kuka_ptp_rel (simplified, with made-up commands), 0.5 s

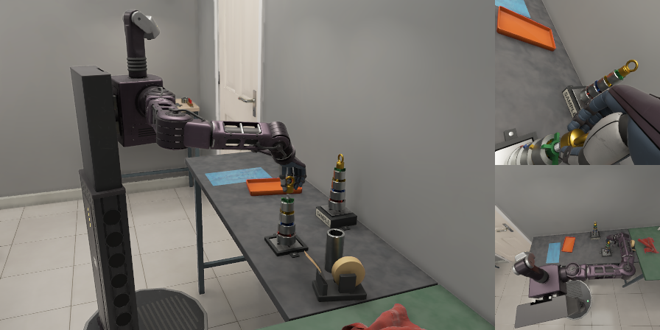R joints 88 107 -93 92 118 -59 -51, 327 -513 999, 0 0 -100, 90 44 0, 18, tips 13 25 104, 18 54 105, 4 57 105, -10 49 102, -23 51 92. Torso joints 690. Base. Camera -346 -1451 1478, 47 82 -34, 87 -49 1

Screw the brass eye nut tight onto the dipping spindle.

PTP_REL {A1 -0.02, A2 -0.28, A3 -0.13, A4 -0.22, A5 0.03, A6 0.16, A7 -0.03}
GRIP(2.1)
SET_thumb({thumb_x 1.3, thumb_y 7.6, thumb_z -2.1})
SET_index({index_x -0.1, index_y -2.5, index_z -0.6})
SET_middle({middle_x -0.2, middle_y -2.7, middle_z -1.1})
